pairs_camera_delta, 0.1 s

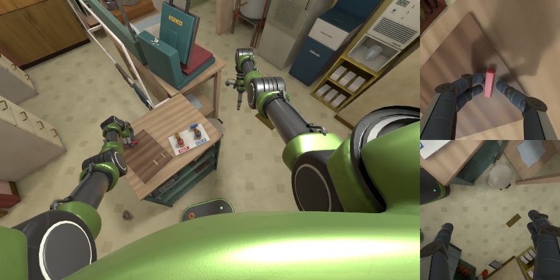R 164 -257 961, -1 34 94, -3 -94 34, 126, tips 0 -75 146, 12 74 147, -12 74 147. L -492 9 1025, 2 61 79, -10 -78 61, 21, tips 0 20 145, 12 -19 146, -12 -19 146. Base. Camera 956, 0 -44 -90

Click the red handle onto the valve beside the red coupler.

R: position x=+0 y=+0 z=+0 | L: position x=+0 y=+1 z=+2 grip=+1 thumb thumb_x=+0 thumb_y=+1 thumb_z=+1 index index_x=+0 index_y=+0 index_z=+0 middle middle_x=+0 middle_y=+1 middle_z=+0 | base forward=+0 left=+0 turn_left=+0.0
